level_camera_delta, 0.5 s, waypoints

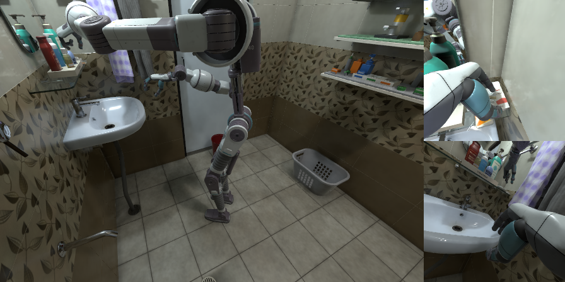R -432 447 1215, -53 84 -10, -85 -52 9, 55, tips 21 20 153, 30 96 154, 6 96 155. L -875 168 1241, -24 83 50, 89 -2 46, 27, tips 21 -26 153, 22 -91 155, 9 -54 93. Base. Camera 1417, 0 59 81, 100 -1 0

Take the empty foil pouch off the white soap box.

R499501499500500500501t500500500i500500500 L464552496496499505501t500500500i500500500m500500499 B500500500
